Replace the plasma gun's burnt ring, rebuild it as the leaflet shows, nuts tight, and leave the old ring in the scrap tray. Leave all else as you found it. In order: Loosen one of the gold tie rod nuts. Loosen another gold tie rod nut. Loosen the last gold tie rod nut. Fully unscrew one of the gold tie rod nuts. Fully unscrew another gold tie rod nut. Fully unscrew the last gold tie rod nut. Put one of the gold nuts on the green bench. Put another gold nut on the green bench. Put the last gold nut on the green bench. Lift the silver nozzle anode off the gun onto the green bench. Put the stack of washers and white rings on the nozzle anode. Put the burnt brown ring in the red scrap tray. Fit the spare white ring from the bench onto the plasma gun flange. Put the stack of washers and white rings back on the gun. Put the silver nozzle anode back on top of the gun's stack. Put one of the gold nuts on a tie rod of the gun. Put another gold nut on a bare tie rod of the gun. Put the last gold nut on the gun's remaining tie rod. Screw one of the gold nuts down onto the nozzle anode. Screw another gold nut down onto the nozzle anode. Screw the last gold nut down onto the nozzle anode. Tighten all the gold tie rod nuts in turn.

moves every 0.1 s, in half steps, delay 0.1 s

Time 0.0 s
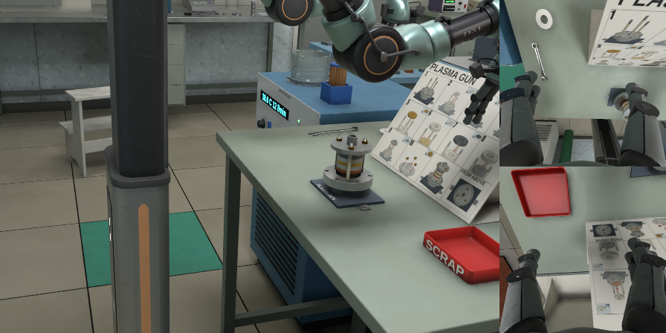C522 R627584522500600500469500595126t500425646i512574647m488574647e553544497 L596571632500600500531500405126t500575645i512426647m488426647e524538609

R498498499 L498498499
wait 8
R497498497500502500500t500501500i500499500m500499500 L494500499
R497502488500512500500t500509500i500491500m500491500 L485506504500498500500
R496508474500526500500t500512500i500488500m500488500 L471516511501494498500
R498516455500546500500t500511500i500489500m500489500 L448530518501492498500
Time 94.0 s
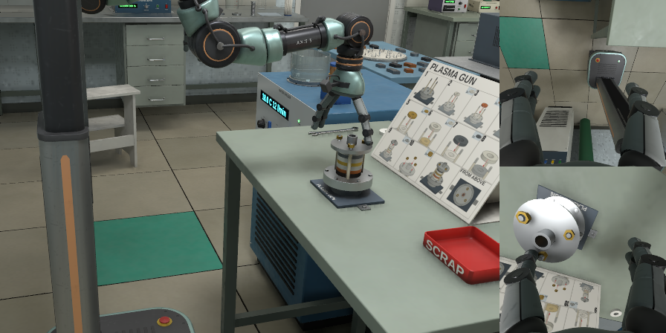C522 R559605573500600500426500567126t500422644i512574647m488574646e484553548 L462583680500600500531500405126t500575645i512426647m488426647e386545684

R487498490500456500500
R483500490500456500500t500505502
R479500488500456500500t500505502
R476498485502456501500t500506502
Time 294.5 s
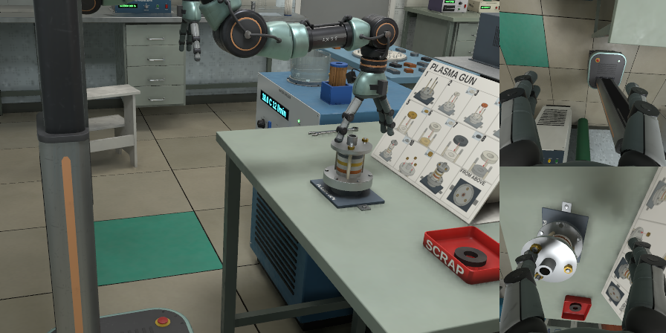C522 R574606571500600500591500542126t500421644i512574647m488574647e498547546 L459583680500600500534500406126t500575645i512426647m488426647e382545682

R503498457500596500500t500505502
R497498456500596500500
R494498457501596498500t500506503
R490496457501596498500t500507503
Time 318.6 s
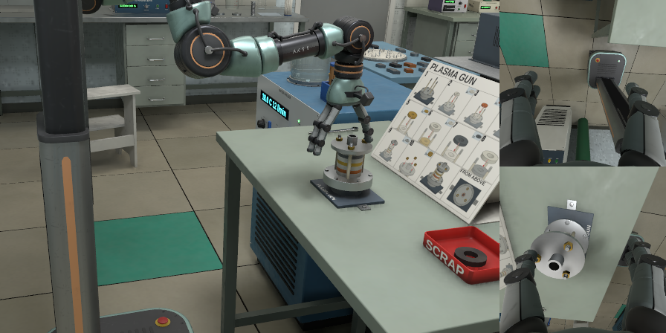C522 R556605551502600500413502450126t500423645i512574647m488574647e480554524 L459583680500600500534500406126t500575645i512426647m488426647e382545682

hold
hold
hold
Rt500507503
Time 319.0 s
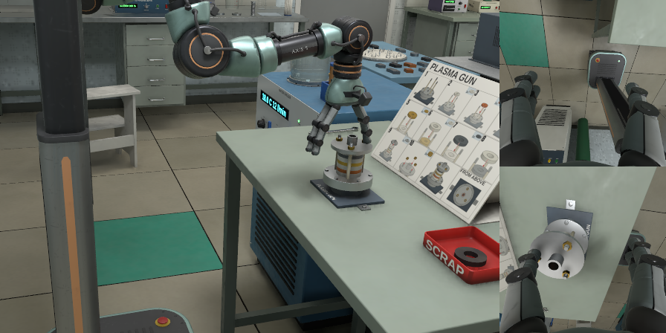C522 R556605551502600501413502451126t500427646i512574647m488574647e480554524 L460583680499600500534500406126t500575645i512426647m488426647e383545681

hold
R493504488500480504500
R499504462498456504500t500506502
R530504457498440504500
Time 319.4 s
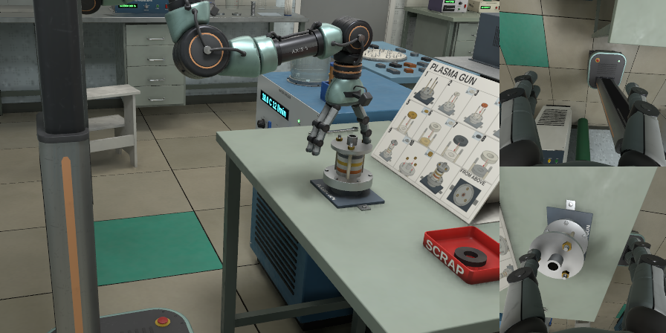C522 R556605550502600501415502447126t500426646i512574647m488574647e480554523 L459583680500600500534500406126t500575645i512426647m488426647e382545682

R577500475499436502500t500502501
R579500512499436502500
R541502553497438501500t500498499
R499500544498438499500t500497499
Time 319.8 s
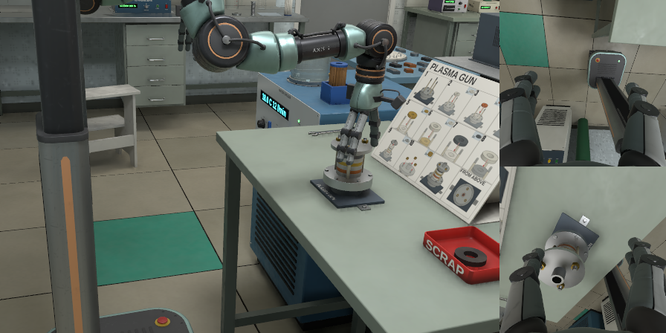C522 R569606547500600501452501412126t500431648i512574647m488574647e493549528 L459583680500600500534500406126t500575645i512426647m488426647e383545682

R466494497498438499500t500495498
R479494465500438500500
R520500463500438500500t500499499
R537500478
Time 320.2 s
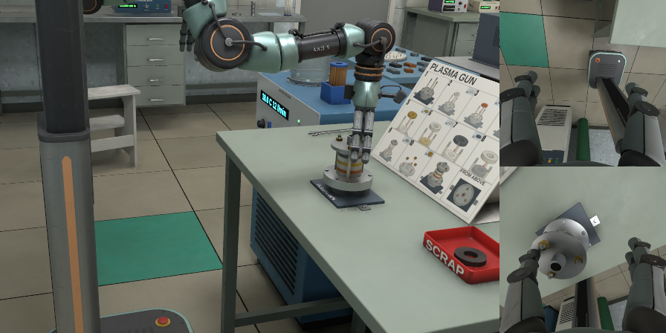C522 R567605547500600500496500400126t500425646i512574647m488574647e492549525 L459583680500600500534500406126t500575645i512426647m488426647e382544682

R516500499500508500500
R494500508500536500500
R486498506498546499500t500503502
R482498500498548499500t500504502
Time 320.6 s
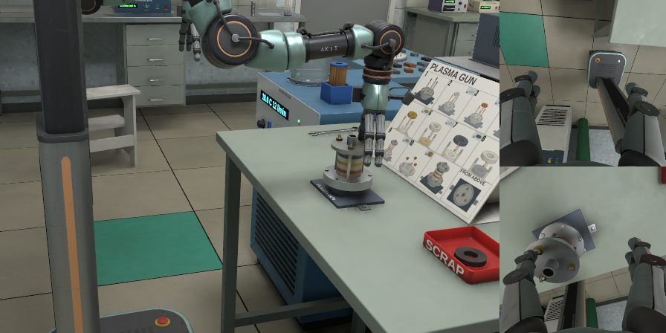C522 R569606547499600501491501400126t500422644i512574647m488574647e493549526 L459583681500600500534500406126t500575645i512426647m488426647e383545681

R481498497500548500500t500504502
R479498497500546500500t500505502
R478500496500546500500
R475500497500544500500t500506503
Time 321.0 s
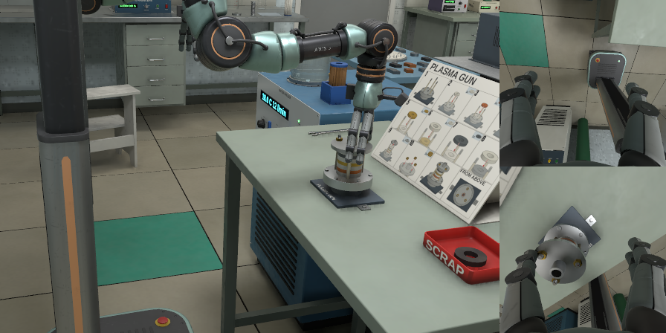C522 R566605548500600501457500410126t500422644i512574647m488574647e489550524 L459583680500600500534500406126t500575645i512426647m488426647e382545682

R471500499500544500500
R466500501499546502500t500507503
R462500506499544502500t500508503
R461502512499544502500t500509503
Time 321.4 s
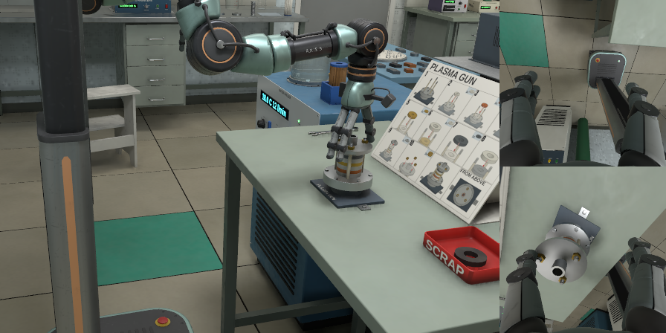C522 R561605548501600501430501428126t500421644i512574647m488574647e484552523 L459583680500600500534500406126t500575645i512426647m488426647e382545682

R460502518499542502500t500510504
R469502500498516504500t500511504
R488504465500472504500t500511504
R527504458500444504500t500511504
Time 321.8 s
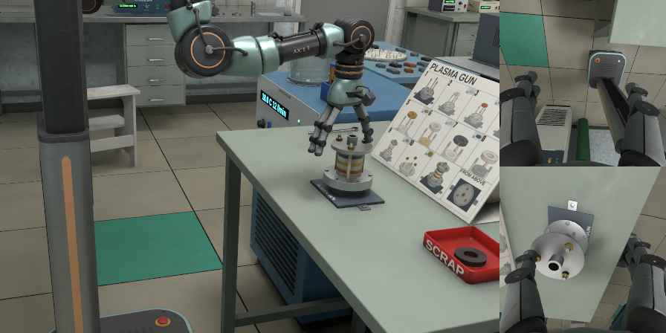C522 R556605549501600500418501443126t500423645i512574647m488574647e481553520 L459583680500600500534500406126t500575645i512426647m488426647e382545682

R576502477499438502500t500507503
R581500513500436500500t500501501
R541502553499438502500t500498499
R497500543498438499500t500497499
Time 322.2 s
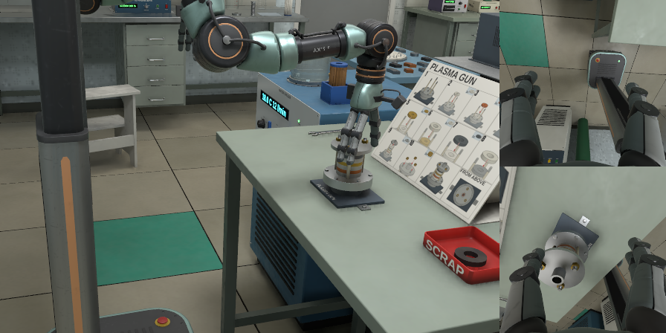C522 R569606547500600501452501412126t500431648i512574647m488574647e493549528 L459583680500600500534500406126t500575645i512426647m488426647e383545681

R466496497499438497500t500495498
R479496465499438497500
R522500464500440500500t500498499
R536500480
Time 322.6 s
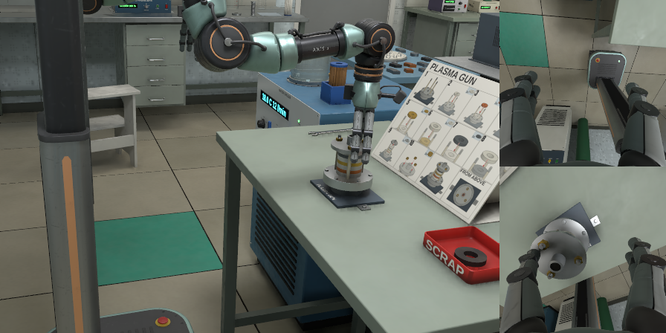C522 R567605547500600500497500400126t500425646i512574647m488574647e492549525 L459583680500600500534500406126t500575645i512426647m488426647e382545682

R513500500499510502500
R494498508498536499500
R486496506499546497500t500503501
R482498500500546500500t500504502
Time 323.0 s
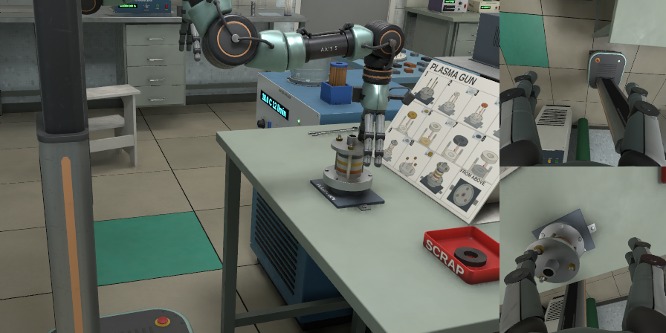C522 R570606547499600500494500400126t500422644i512574647m488574647e493549526 L459583680500600500534500406126t500575645i512426647m488426647e383545681

R481498497500546500500t500504502
R479500497500546500500t500504502
R479500497500544500500t500505502
R475500497499544502500t500506502
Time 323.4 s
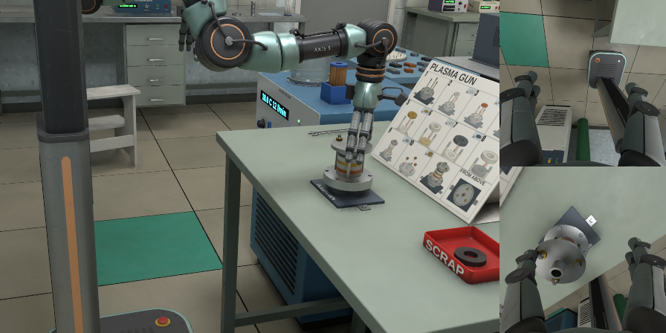C522 R566605548500600501458501409126t500422644i512574647m488574647e489550524 L459583680500600500534500406126t500575645i512426647m488426647e382545682

R471500499499546502500t500507503
R468500502500544500500
R462500506499544502500t500508503
R461500512499544502500
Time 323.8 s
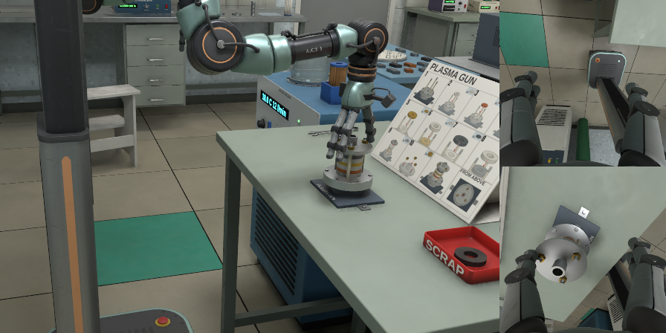C522 R561605548501600501430501428126t500422644i512574647m488574647e484552523 L459583680500600500534500406126t500575645i512426647m488426647e382545682

R460502518499542502500t500509504
R471504499499514502500t500509504
R488504465498472504500t500510504
R527504458498446504500t500510504
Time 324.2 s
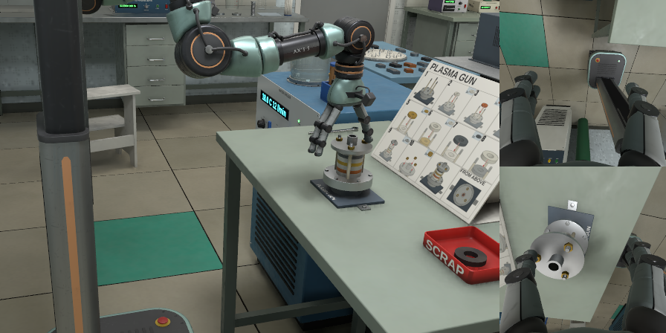C522 R556605548502600500418502443126t500424646i512574647m488574647e481553520 L459583680500600500534500406126t500575645i512426647m488426647e382545682

R579500479499438502500t500505501
R580500515499438502500t500502500
R543502552499438502500t500499499
R497500543500438500500t500497499
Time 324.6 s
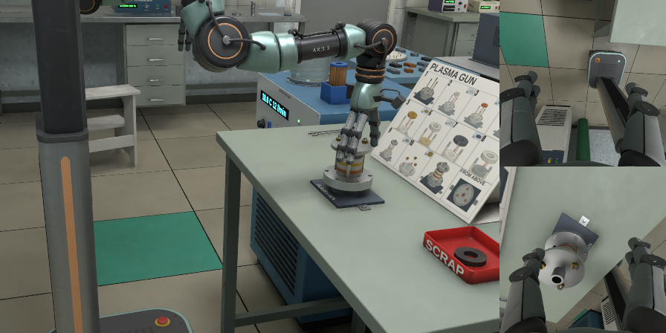C522 R568605546500600501447501415125t500432648i512574647m488574647e492549524 L459583680500600500534500406126t500575645i512426647m488426647e383545681

R466496497499438497500t500495499
R479496465499438497500t500495498
R522500464500440500500t500498499
R536500480
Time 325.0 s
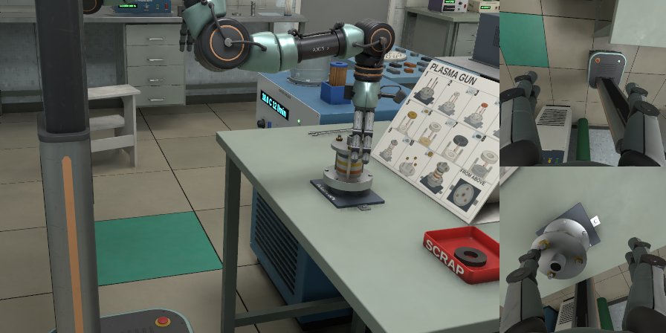C522 R567605547500600500497500400126t500425646i512574647m488574647e492549525 L459583680500600500534500406126t500575645i512426647m488426647e382544682

R513500500499510502500t500499500
R494498508500536500500
R484498506498546499500t500503502
R482498500498548499500t500504502
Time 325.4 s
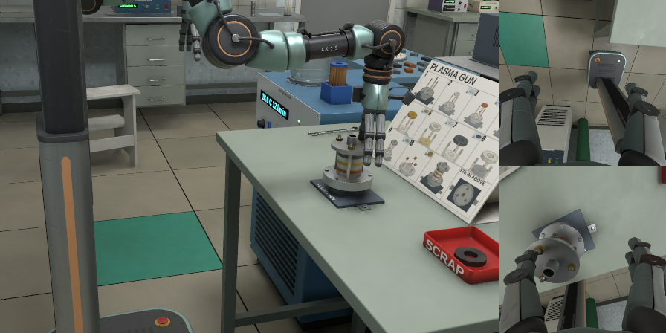C522 R570606547499600501494501400126t500422644i512574647m488574647e493549526 L459583680500600500534500406126t500575645i512426647m488426647e383545681

R481498497500546500500
R479500497500546500500t500504502
R479500497500546500500t500505502
R476500499500544500500t500506502
